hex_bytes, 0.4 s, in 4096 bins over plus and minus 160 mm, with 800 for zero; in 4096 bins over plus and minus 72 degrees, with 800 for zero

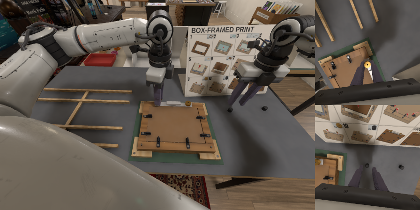R 329 359 318, 0 100 0, 100 0 -4, 36. L 5 354 327, -1 100 -1, 28 1 96, 23. Base. Camera 421, 0 77 64, 100 0 0

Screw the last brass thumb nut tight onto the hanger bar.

800800800800800800B867F280C8457F77F8859F05800800800
